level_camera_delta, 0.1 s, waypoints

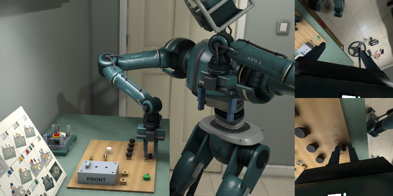R 32 644 1301, 0 100 0, 99 0 -12, 26. L 219 357 1026, 0 100 0, 60 0 -80, 110. Base. Camera 671, 1 30 95, 100 -3 0

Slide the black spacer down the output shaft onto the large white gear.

R500499500500500500474 L500500500 B500500500
